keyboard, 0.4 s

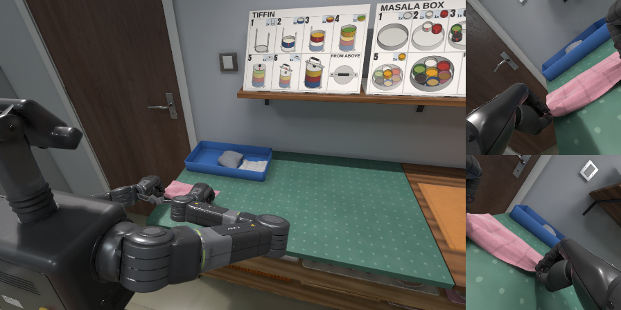R -170 704 745, 13 90 42, 26 -44 86, 0, tips 15 33 124, 23 45 124, 4 45 125, -13 47 122, -28 49 109. L -361 703 803, 13 90 42, -26 44 -86, 0, tips 17 -35 124, 22 -50 125, 4 -48 126, -13 -47 122, -27 -49 110. Base. Camera 1509, -4 55 83, 100 7 0

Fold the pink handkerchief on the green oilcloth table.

L> z10 thumb -2 28 7 index 2 -28 7 middle -1 -23 4 ring -1 -20 2 little -3 -21 2
